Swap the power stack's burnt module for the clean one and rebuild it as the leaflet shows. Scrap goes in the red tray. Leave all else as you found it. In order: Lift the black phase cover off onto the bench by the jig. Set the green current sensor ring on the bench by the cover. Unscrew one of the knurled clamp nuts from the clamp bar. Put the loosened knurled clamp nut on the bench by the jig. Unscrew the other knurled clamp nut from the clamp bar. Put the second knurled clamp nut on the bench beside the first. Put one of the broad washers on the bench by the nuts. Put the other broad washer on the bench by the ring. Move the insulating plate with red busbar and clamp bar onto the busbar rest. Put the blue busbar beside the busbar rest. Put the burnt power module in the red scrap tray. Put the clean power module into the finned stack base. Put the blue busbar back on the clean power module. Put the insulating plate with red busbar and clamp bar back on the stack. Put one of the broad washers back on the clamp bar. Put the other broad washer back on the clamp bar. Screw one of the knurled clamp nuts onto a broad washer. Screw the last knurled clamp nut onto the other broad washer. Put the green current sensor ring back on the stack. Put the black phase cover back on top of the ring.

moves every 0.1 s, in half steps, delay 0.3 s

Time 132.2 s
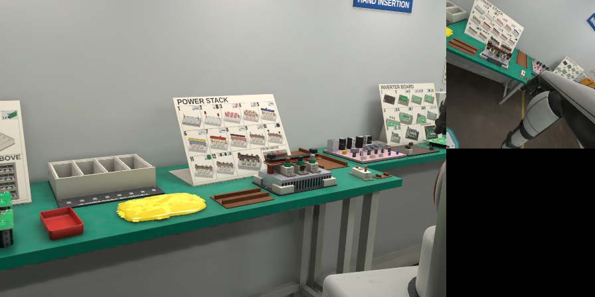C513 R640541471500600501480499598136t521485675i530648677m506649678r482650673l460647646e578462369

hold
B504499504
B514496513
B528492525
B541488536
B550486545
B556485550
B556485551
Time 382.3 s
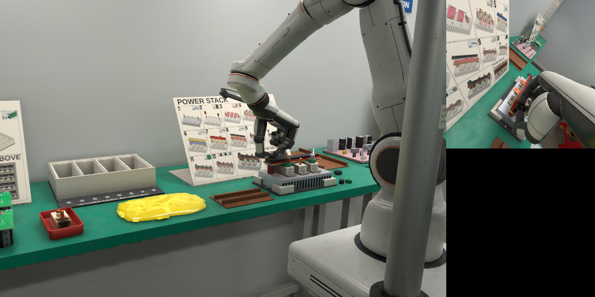C513 R540578550501600501581498558009t522545654i526587657m509564589r486561579l469559572e570465454

Rt500497499
Rt501496500i499506499m500499505r500498503l501498503
Rt501497501m500498510r500498505l500498504
R501498498500496500500i499503500m500497511r500496506l501497508
R501498498500484500500t501500500m500499509r500498508l500499506
R503498499500470500500m500500506r500500506l501499503
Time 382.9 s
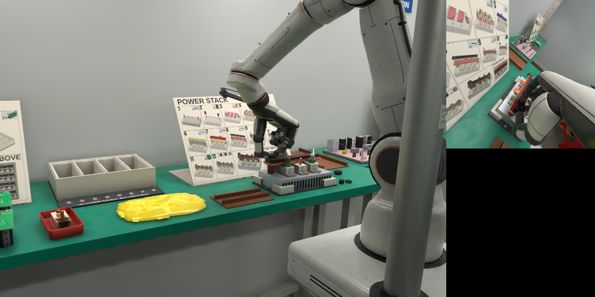C513 R540578550501600501581498558016t522541654i525591657m509564590r486561580l469559572e570465454

R504498500500456500500m500501504r500500506l501500502
R503500499500446500500r500500503l501500502
R503500499499442502500r500500503l501500502
R503498499501444503500m500500501l500500503
R502496501501444503500r500500501
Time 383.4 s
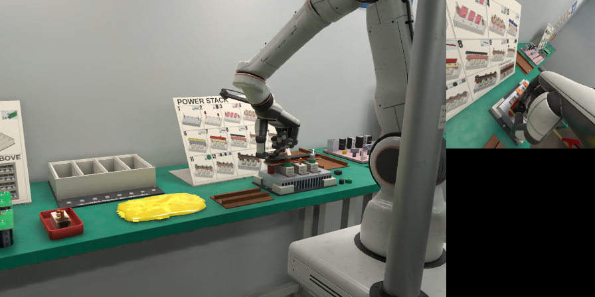C513 R540578550502600501567498574017t524539654i524594657m509562604r486558591l469556580e573463450

R503498499501450503500
R503498499501466503500l501500501
R502498501502478501500
R502498501
hold
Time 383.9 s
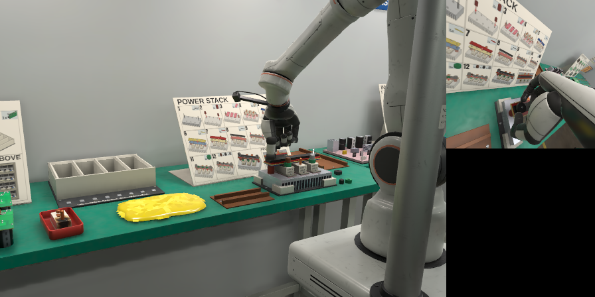C513 R540578550501600501521499598017t524539654i524594657m509562605r486557594l469556584e582460441

hold
hold
Rt500505500i500495500
hold
Rt501504500i501495500
Ri501495500
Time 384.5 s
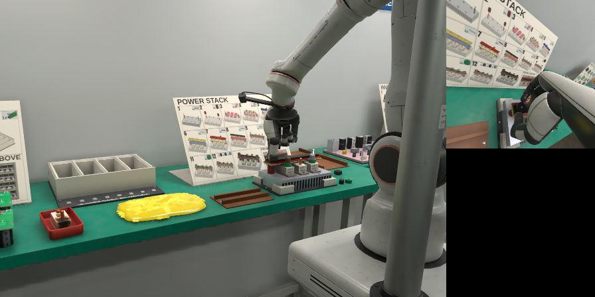C513 R540578551501600502511498599017t524539654i524594657m509562605r486557594l470556585e583460439

Rt500497500i500495500
Rt500498500i500499499
Rt501503498i501496497m500500498r500500498l500500498
Rt501508497i501492496m500499495r500500496l500500496
R501498498t501509497i501490496r500500496l501501496
Rt501509497i502490496m500500495r500500496l501501496
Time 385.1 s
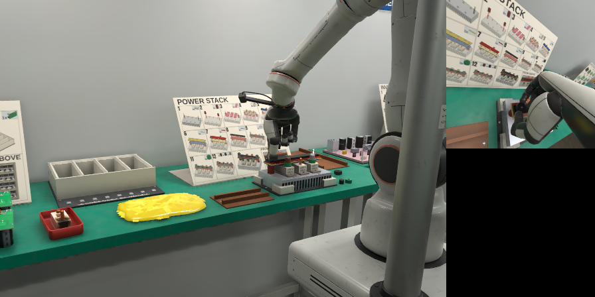C513 R540578551501600502511498599012t524542654i525588657m509562605r486557594l470556585e583460439

Rt501509497i502490496m500500495r500500496l501501497
Rm500500496r500500496l501501497
Rm500500496r500501496l500501497
Rm500500496r500501496l500501497
Rm500500496r499501496l500501497
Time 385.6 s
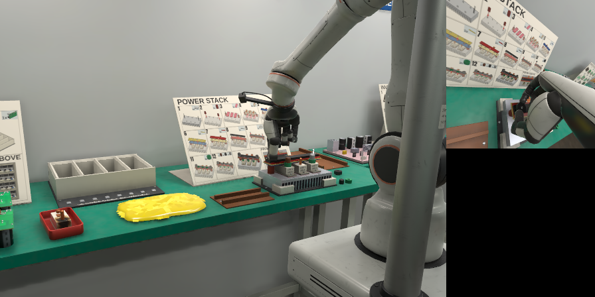C513 R540578551501600502512498599008t525545654i525586656m509561598r486557588l470557579e583460439

R501498498500506500500m500501497r499501496l500501497
R501498498500522500500
R501498498500534500500m500502498r500502498
R499498497500536500500
R502498496500536500500
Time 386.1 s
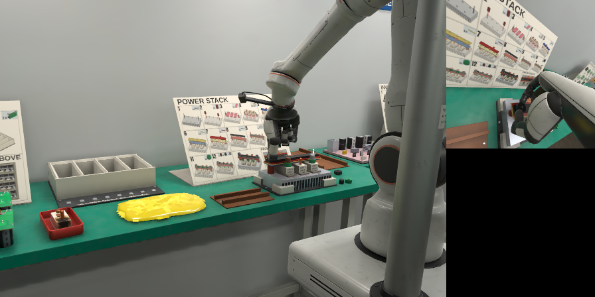C513 R540578551501600502513498599008t524545654i525587656m509562591r486558581l469559574e583460439

R502498496500536500500
R501498498500538500500
R503498499500494500500
hold
hold
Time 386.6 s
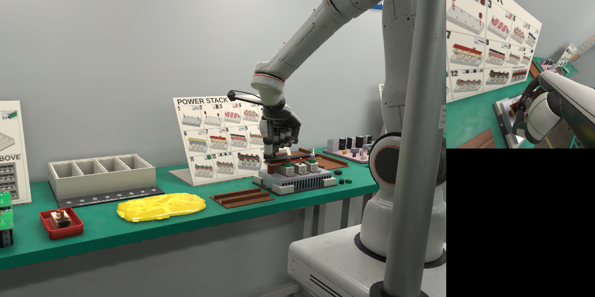C513 R540578550500600502545498589009t522545654i526587657m509563590r486560580l469559573e579461444

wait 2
R501496498t502507498i501492497r500501499
Rt500502499i500497499
Rt500499500i500501500r500499500
R501496498t500499500r500499500
Rt500498500i500502500
Rt500498499i500502499
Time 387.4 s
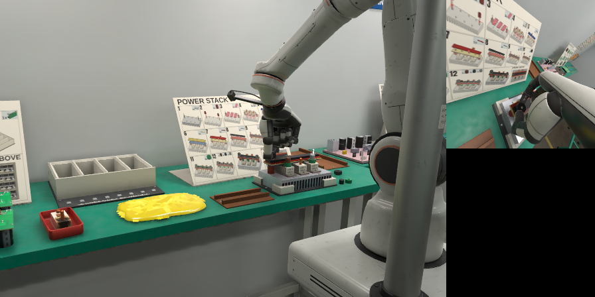C513 R540578550500600502542498591010t523544654i525587657m509563590r486561579l469559573e579461443

Rt500496500i500503499
Rt500498500
R503492499i499503500m500499506r500499505l500500503
R502480501t501500500m500498510l500499505
R504468502500498500500t501500501m500498510r500498510l501496506
R511464505500494500500i500501500m500500508l501497506
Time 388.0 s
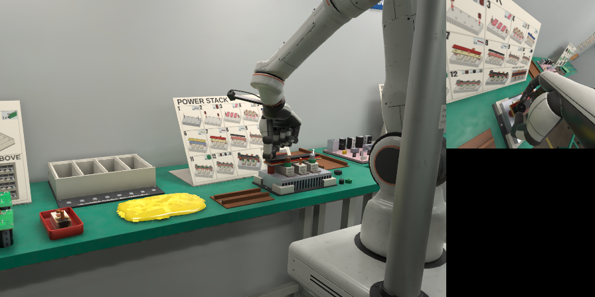C513 R540578550500600502542498591016t523540654i525592656m509563590r486559580l469559573e579461443

R529470514500484500500m500501506r499499506l500500504
R554482531500468500500l500501504
R569494537497462501500m500500502r500500503l501500503
R563498532499466502500
R555498529502470501500
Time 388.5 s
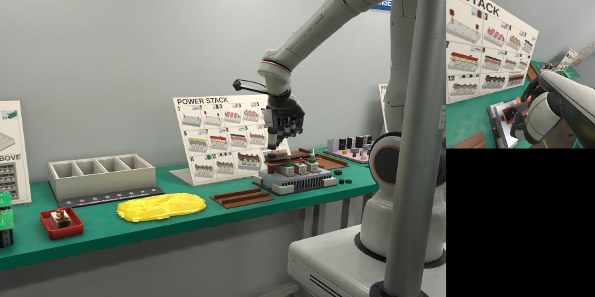C513 R544570553500600502533498594017t524540655i524594656m509562604r486557592l469556582e583460439

R550498527502472501500
R548498526502474501500
R542498524502478501500
R541498521502478501500
R539500520500478500500
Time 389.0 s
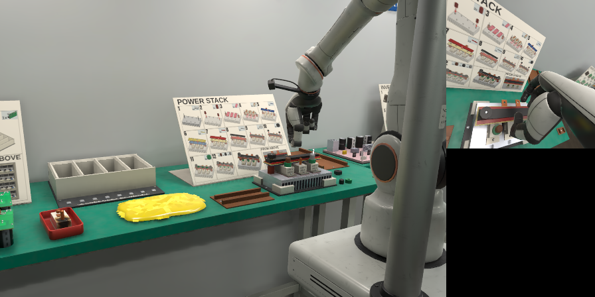C513 R560570562499600501502499600017t524540655i524594656m509562605r486557594l470556584e586460438

R539500520500480500500
R541500521502478501500
R541498521502476501500
R542498524500476500500
R540500523500476500500
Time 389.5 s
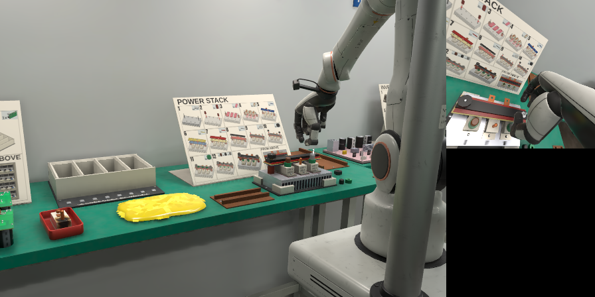C513 R570570568499600501482499598017t524540655i524594656m509562605r486557594l470556584e587460443

R550500527500472500500
R564498534502464501500
R572500540501460503500
R576504542499456502500
R576514542500456500500
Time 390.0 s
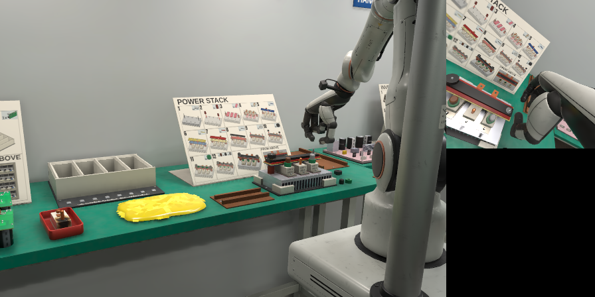C513 R583570575499600501457499590017t524540655i524594656m509562605r486557594l470556584e590462452

R567542536500462500500
R549570524499472502500
R529586514500484500500
R515588506501492498500
R506572500
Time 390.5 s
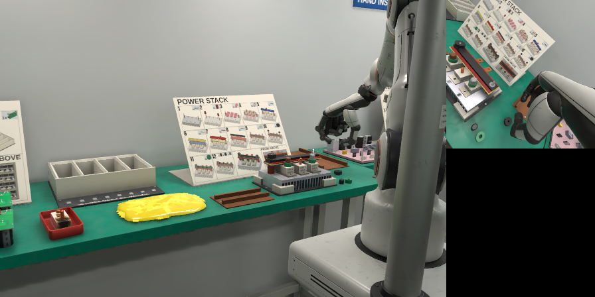C513 R602576586498600501426498567017t524540655i524594656m509562605r486557594l470556584e601472474

R501548498
R499522497
hold
hold
hold
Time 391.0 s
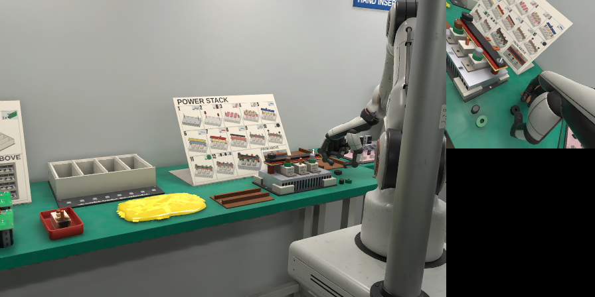C513 R605595588498600501422498563017t524540655i524594656m509562605r486557594l470556584e607481485

hold
hold
R499498497
R497496497
hold
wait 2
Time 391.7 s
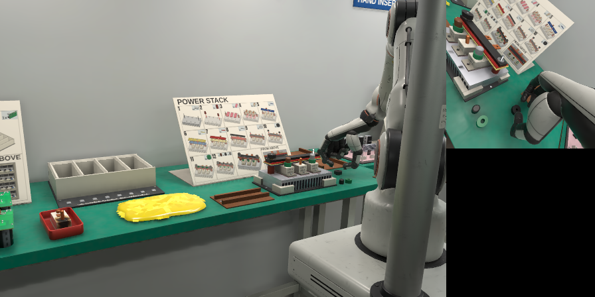C513 R605595588499600501422498563017t524540655i524594656m509562605r486557594l470556584e607481485

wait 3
R500510496
R500524496
R502528496
R501522498
R499512497
hold
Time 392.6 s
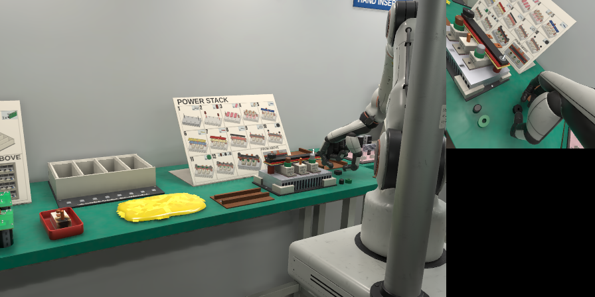C513 R605598587499600501422498563017t524540655i524594656m509562605r486557594l470556584e607482486

hold
hold
Rt500503500i500497500
Rt500505500i500495500
Ri500495500
Ri500495500
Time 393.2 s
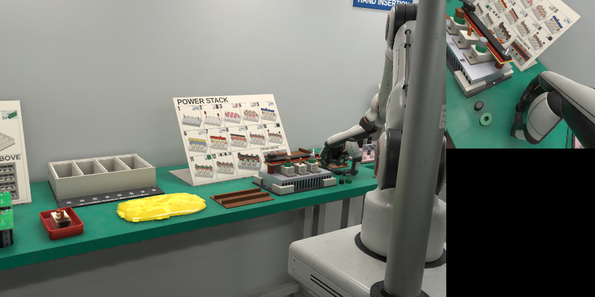C513 R605601587499600501422498563017t524540655i524594656m509562605r486557594l470556584e607483487

Rt500498499i500499499
Rt500500498i500497498m500500498r500500498l500500499
Rt501504498i501496498m500499495r500500496l500500496
Ri501496498r500500496l501500496
Rt501506499i501495499m500500495r500500496l501501496
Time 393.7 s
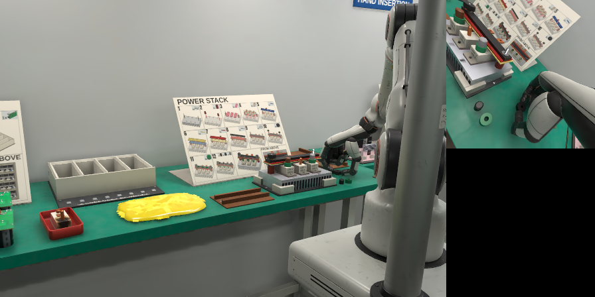C513 R605601587499600501422498563011t524543655i525589657m509562605r486557594l470556584e607483487

Rm500500495r500500496l501501497
Rm500500496r500500496l501501497
Rt501506498i501494498m500500496r500501496l500501497
Rm500500496r500501496l500501497
R501494498m500500496r499501496l500501497
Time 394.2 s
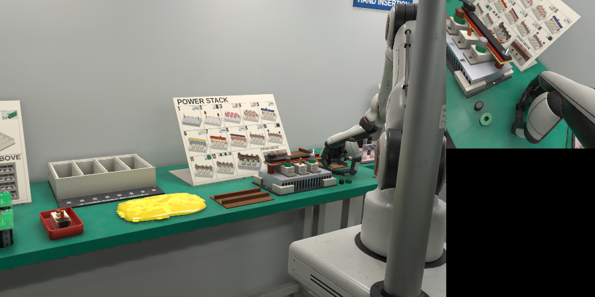C513 R605601587499600501422498563009t524544654i525588656m509561598r486557588l470557579e607483487

R501478498m500501497r499501497l500501497
R499456497
R497430497m500502498r500502498
R493412495499498502500
R486404492499496502500
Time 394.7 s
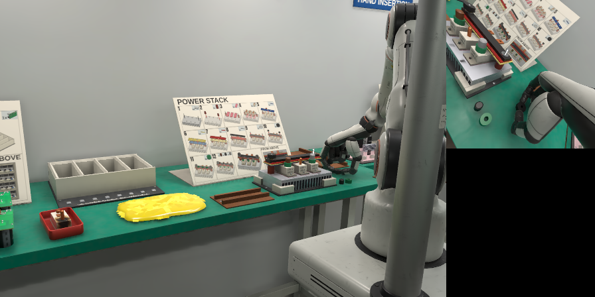C513 R605599587499600501422498563009t524544654i525587656m509561591r486558582l470559574e607482487

R477404487500496500500m500501499r499502499
R460424475498492499500
R446446467498488499500
R430474459497486501500
R420492452499484502500
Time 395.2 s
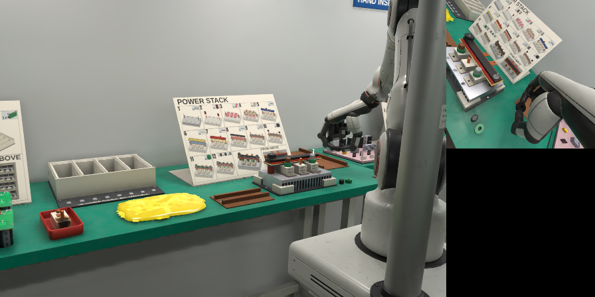C513 R602577586498600502421497561010t524544654i525587656m509564589r486560580l469559573e603475478

R421500451499482502500
R431502457497484501500
R456512471
R478518485499496502500
R493512495
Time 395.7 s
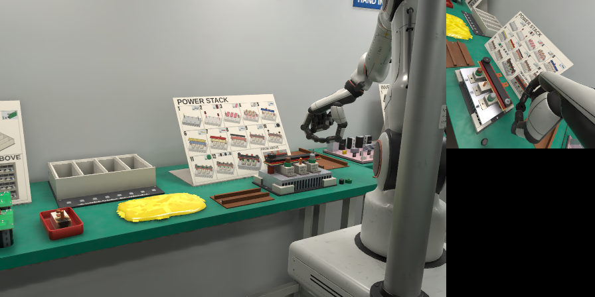C513 R583570575498600502413498550010t524544654i525587656m509564589r485561580l469559573e596469468

R499504497
R501500498
hold
hold
hold
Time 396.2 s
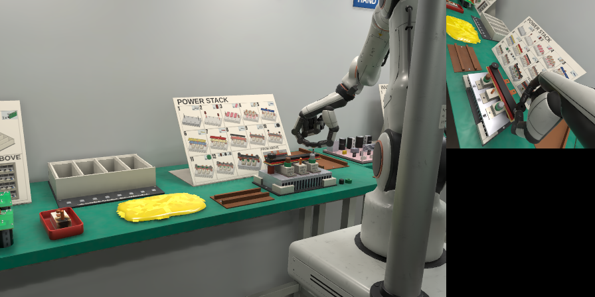C513 R577573571498600501411498546010t524544654i525587656m509564589r485561580l469559573e594468467

hold
R500498500
R504500502
R504502502
R502504501
R500506500501500498500
R499508497
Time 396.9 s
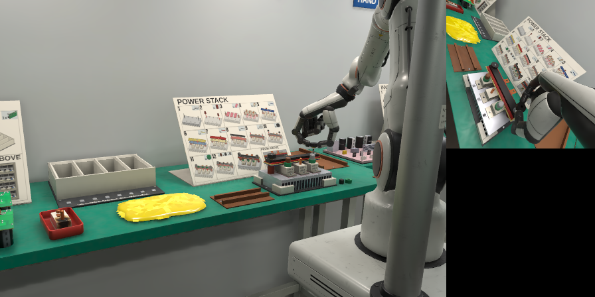C513 R578573572498600501411498546010t524544654i525587656m509564589r485561580l469559573e595468468

R499508497
R501506498
R501506498
R501508498
R501506498
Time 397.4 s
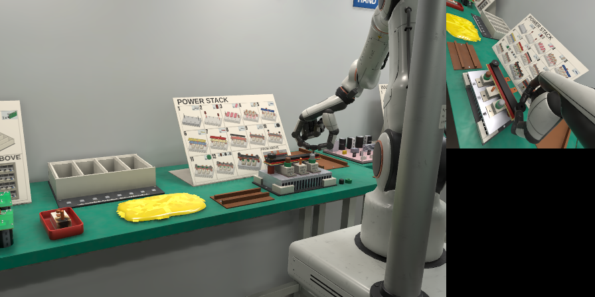C513 R578576572499600501411498546010t524544654i525587656m509564589r485561580l469559573e595469469

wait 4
R499498497t501503500i500497499
R499496497t500499500i500499500
Ri500501500
Rt500499500i500502500
Rt500498499i500502499
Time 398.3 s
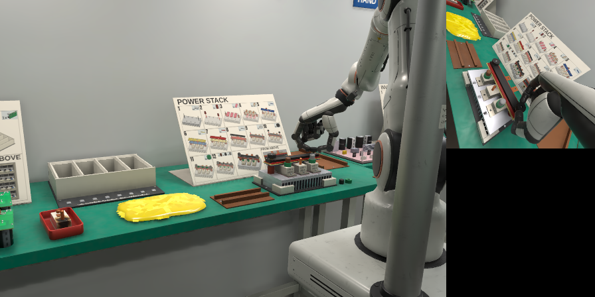C513 R578577572499600501411498546011t524544655i525588657m509564589r485561580l469559573e595469469

Rt500497500i500503500
Rt499492500i499508500m500498506r500499502l500499502
Rt499492501i498509500m500497510r500497509l501497508
R505498489t500494500i499507500m500497511r500499507l500499506
R518498462m500500509r500499504l500499503
R522498455t500499500i500501500m500501506r500500503l500500502
R512498486l501500502
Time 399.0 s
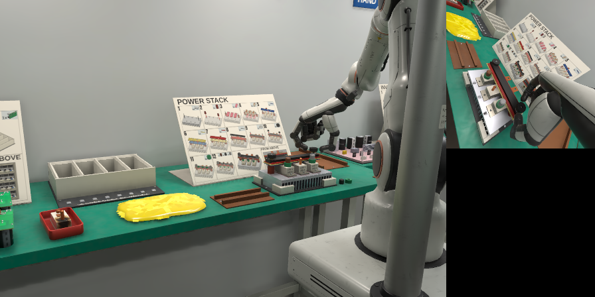C513 R578577572499600501411498546023t523535655i524597657m509562595r486559583l469557576e595469469

R504500517m500500502r500500503l501500502
R509500532i500497499r500500503l501500502
R520498532i500497499l500500502
R530500521r500499502l500500502
R514500519i500495499r500499502
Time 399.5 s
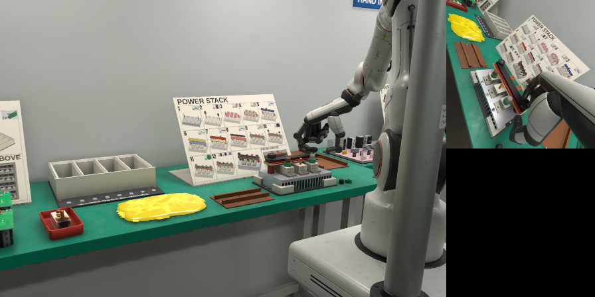C513 R580577567498600501411498546028t523533655i524602657m509562605r486558590l469557581e595467466

R459498533i500494499l501499501
R423498536i500496499l501499501
R449498508i500501500
R486498481
R489498470
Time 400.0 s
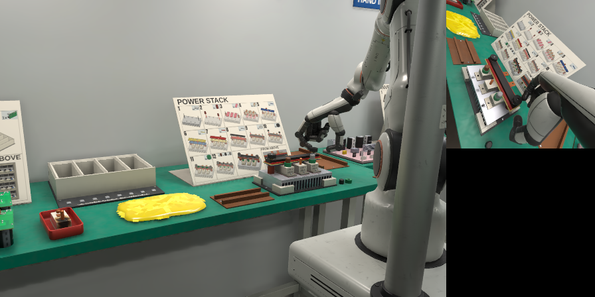C513 R580577575498600501411498546026t523533655i524599656m509562605r486557594l469556584e596471472

R480498470t504503499
R470498477t505504499
R482500475t506506498
R534500460
R571500458t502506498
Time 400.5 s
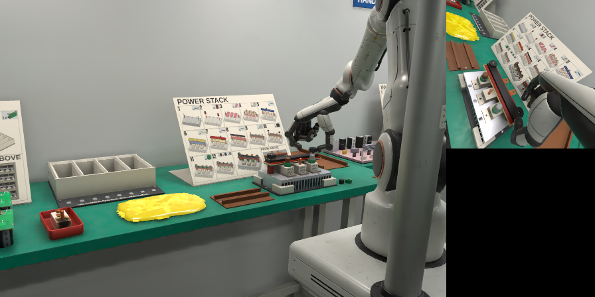C513 R574577573499600501411498546030t520529656i524600656m509562605r486557594l470555585e594469470

R548498489t499500500
R514500519t498498501
R510500534
R521500532i499498500
R531500519
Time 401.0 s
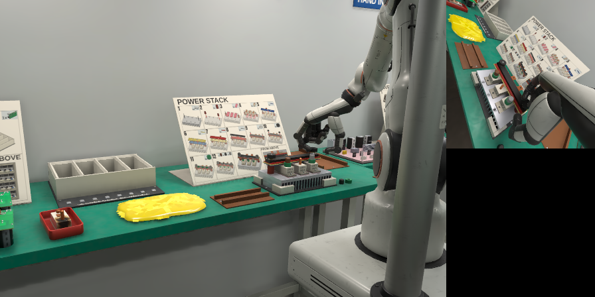C513 R580577566498600502411497546025t526535654i524601656m509562605r486557594l470555585e595467465

R514500519i500495499
R459500533
R423498536
R447498509i500501500
R484496481
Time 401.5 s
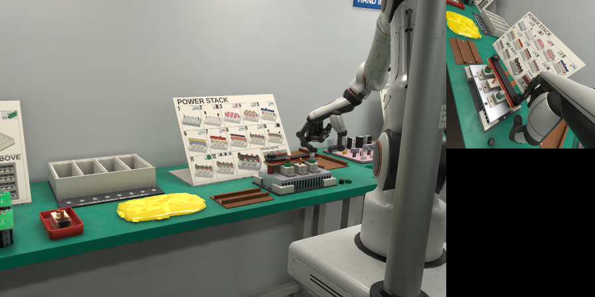C513 R584577573498600501411498546027t524533655i523602657m509562605r486557594l470555585e597470471

R491496468
R482498469t504503499
R470498477t504504499
R484498476t505505498
R535500460t502507498
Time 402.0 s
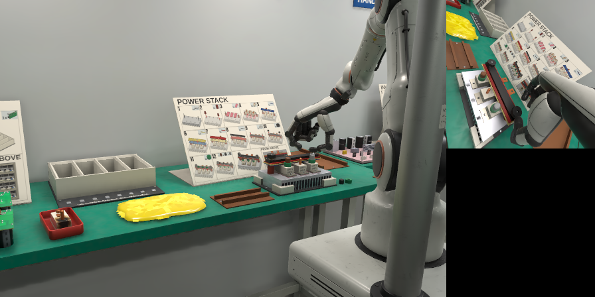C513 R574577575499600501411499546029t520530655i523600656m509562605r486557594l470555585e594470471

R570500459t501505498
R546498486t499500500
R515500517t498498501
R511500532
R521500532
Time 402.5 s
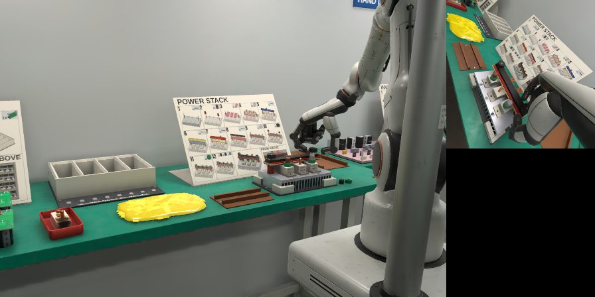C513 R579577566498600502411498546025t525535654i523600656m509562605r486557594l470555585e595467465

R532500522i500496499
R514500519i500495499
R457498532i500494499
R423498536
R447498509i500501500
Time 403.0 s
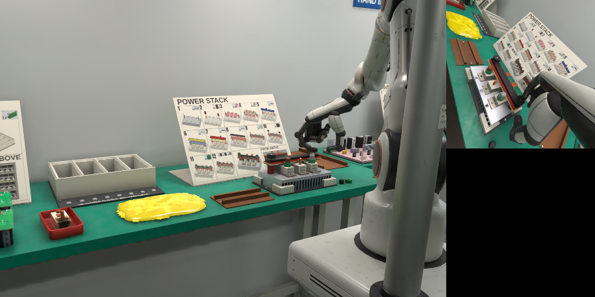C513 R583577572499600501411498546028t523533655i523604657m509562605r486557594l470555585e597469470

R484498481
R491496468
R482498469t504503499
R470498477t505504499
R467498487t506505498
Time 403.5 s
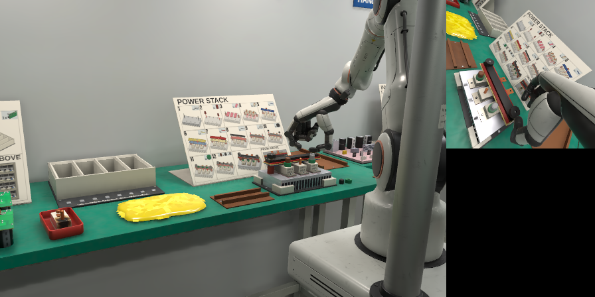C513 R574577576499600501411499546028t520531655i523600656m509562605r486557594l470555585e594470472

R476498495t503507497
R489498500t500508497
Rt498507498
hold
Rt497505499
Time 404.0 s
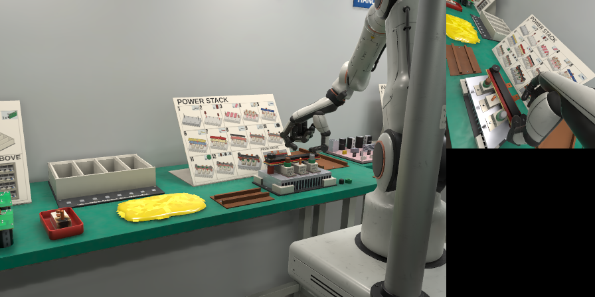C513 R569577571498600501411498546029t527530655i523600656m509562605r486557594l470555585e592468468

Rt496504499
R524498488t495504499
R569498463t495504499
R577498464t495501500
R539498494t500497501
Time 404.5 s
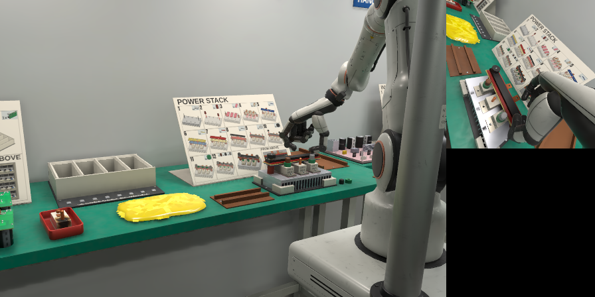C513 R569577571498600501411498546026t527534654i523600656m509562605r486557594l470555585e592468468

R511502522t502496501
R512502535
R525500529i499497500
R534500518
R504500521i500495499
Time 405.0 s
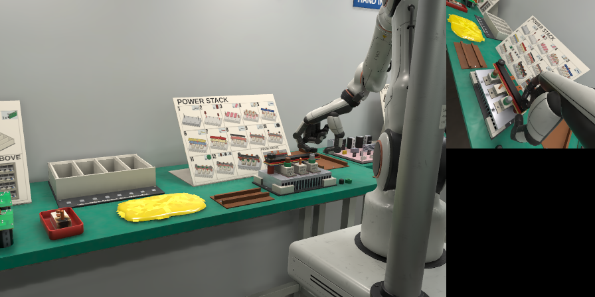C513 R580577568498600502411497546026t523535654i524602656m509562605r486557594l470555585e595468466

R446500537i501494498
R425498530i500498499
R456498502i500501500
R490496477
R489496468
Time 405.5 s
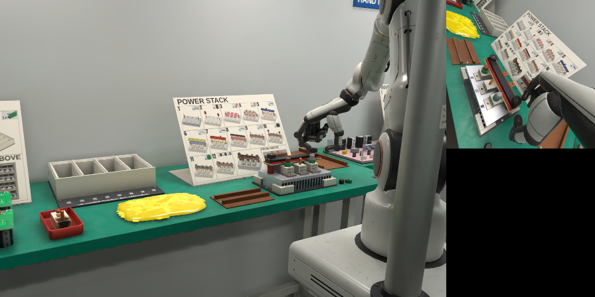C513 R579577576498600501411498546026t524533654i524599656m509562605r486557594l470555585e596471473

R478498469
R466498478t505504499
R492500473
R548500457t503507498
R571500462t500504499
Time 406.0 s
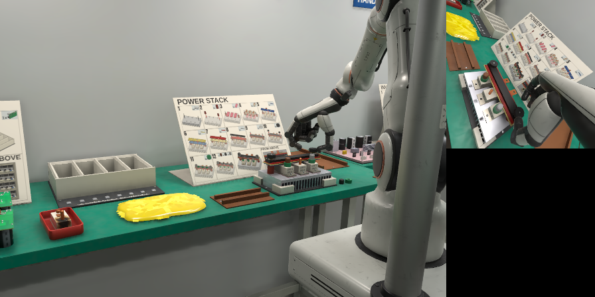C513 R573577573499600501411498546030t520529656i524600656m509562605r486557594l470555585e593469470

R539498494t499500500
R511500522t498498500
R512500535
R522500531
R533500520i499496500
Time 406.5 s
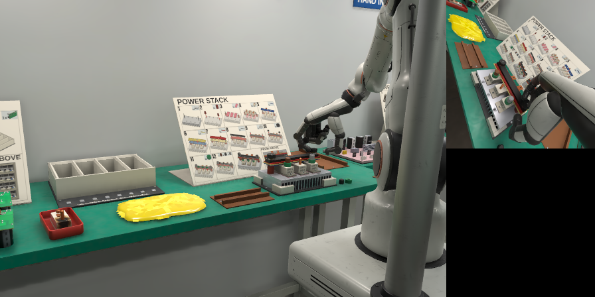C513 R580577566498600502411497546025t525535654i524602656m509562605r486557594l470555585e595467465

R505500519i500495500
R446500537
R425498530i500498499
R456498502i500501500
R490496477
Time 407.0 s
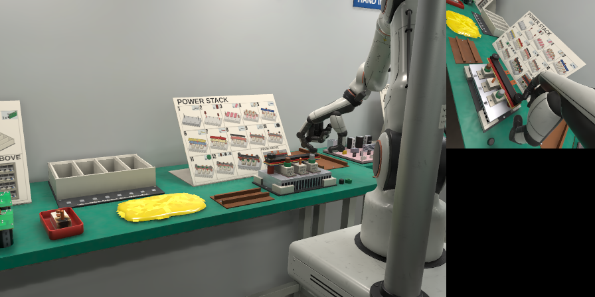C513 R583577574498600501411498546027t524533654i523601657m509562605r486557594l470555585e597470471

R489496468t502502500
R478496469
R468498478t504504500
R493500474t505506499
R548500457t502507498
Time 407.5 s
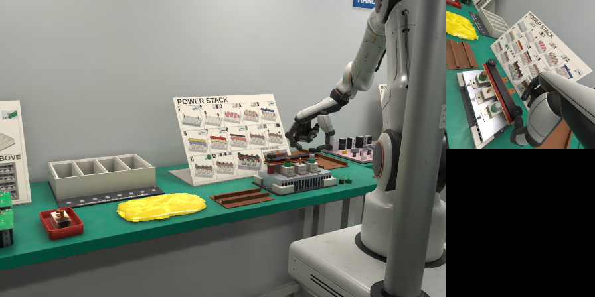C513 R574577574499600501411499546029t520530655i523600657m509562605r486557594l470555585e594470471

R570500461
R539498494t499499500
R510500523t498498500
R512500535
R525500529i499498499
